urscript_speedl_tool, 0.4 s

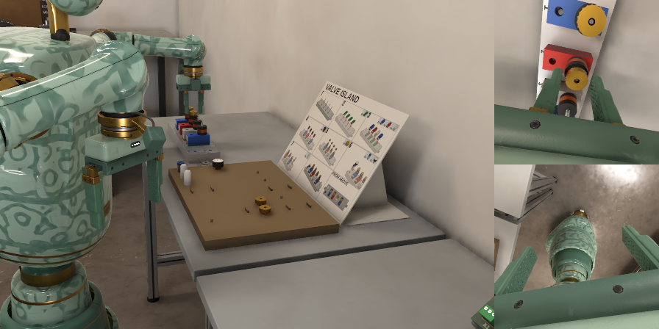R -177 338 728, 0 100 0, -55 0 -83, 110. L -173 429 1726, 0 100 1, 95 0 30, 36. Base. Camera 520, 1 34 94, 100 -3 0

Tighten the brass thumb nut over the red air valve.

speedl(in_tool([0.000, 0.000, 0.000, 0.00, 0.00, 0.00]), a=5) # right
rq_move(0) # right
speedl(in_tool([0.001, -0.001, 0.000, 0.01, -0.02, -0.69]), a=5) # left
rq_move(242) # left
set_base([0.000, 0.000, 0.000])
